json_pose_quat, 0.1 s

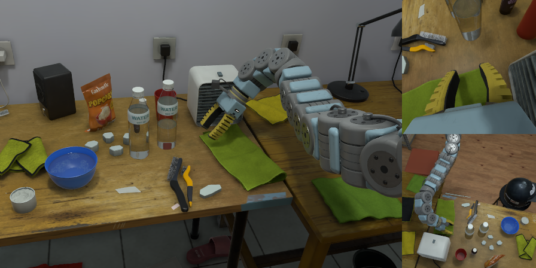R 785 71 797, -1 62 -79, 100 2 0, 47. Base. Camera -135 515 1471, 75 -34 -56, -37 -93 7
{"arm": {"position": [0.785, 0.071, 0.797], "rotation": [0.231, -0.663, -0.674, -0.230], "gripper": 0.047}, "base": [0.000, 0.000, 0.000]}

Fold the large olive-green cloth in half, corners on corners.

{"arm": {"position": [0.783, 0.071, 0.794], "gripper": 0.046}}
